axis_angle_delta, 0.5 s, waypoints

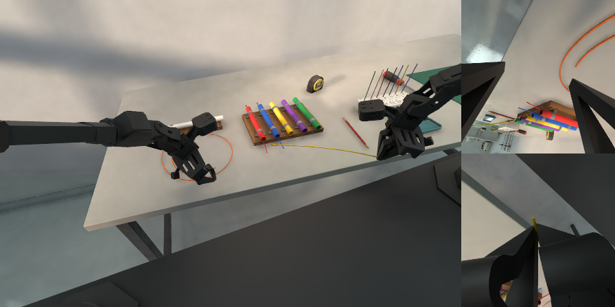R 209 -269 93, 11 15 -98, -82 57 0, 1. L 346 162 82, 9 -47 -88, 97 22 -2, 66. Camera -59 187 524, 70 -16 -70, -31 -95 -9

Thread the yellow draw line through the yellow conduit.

right position: -3.3 5.7 -0.4; rotation: -0.01 -0.01 -1.00 24.4; gripper: 0.0
left position: 0.0 0.0 0.0
